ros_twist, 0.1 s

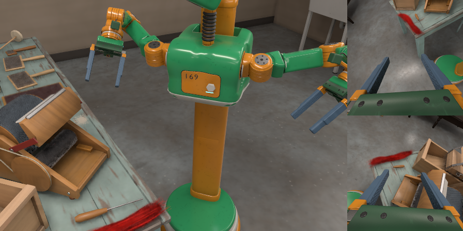R 288 -272 372, 76 12 -64, 37 -89 26, 80. L 289 325 351, 47 -60 -65, -86 -48 -18, 80. Camera 1038 221 827, -78 -27 -56, -33 95 -1

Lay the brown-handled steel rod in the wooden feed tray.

right_twist: {linear: {x: 0.002, y: 0.005, z: -0.008}, angular: {x: 0.00, y: 0.00, z: 0.00}}
right_gripper: {position: 0.080}
left_twist: {linear: {x: -0.001, y: -0.002, z: -0.006}, angular: {x: 0.00, y: 0.00, z: 0.00}}
left_gripper: {position: 0.080}
